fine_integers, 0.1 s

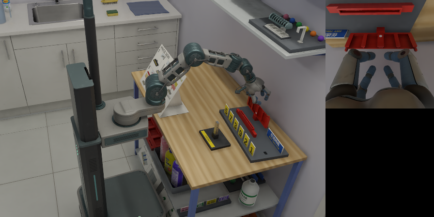R 812 -150 998, 55 -9 -83, 69 61 39, 40, tips 0 -29 158, 30 0 158, 0 30 158, -29 0 157. Base. Camera -338 -1370 2093, 32 73 -61, 93 -38 4
81190,-15038,99829,11591,22960,2323,3982,0,-2921,15763,2956,0,15759,0,2960,15780,-2904,0,15727,0,0,0

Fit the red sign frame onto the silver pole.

81510,-14942,99622,11459,22939,2397,3964,0,-2905,15758,2909,0,15754,0,2970,15775,-2914,0,15723,1,0,3
